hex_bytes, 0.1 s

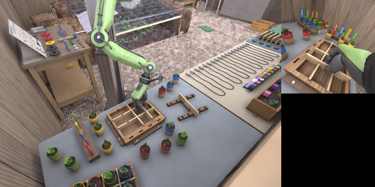R 0 611 520, 15 97 -21, -76 -2 -65, 1, tips 15 38 125, 24 55 126, 7 53 126, -10 43 56. Base. Camera 1485, -1 69 72, 100 2 0

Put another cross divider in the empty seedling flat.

800800800800800800FFB800800800800800800800800800800800800800800800
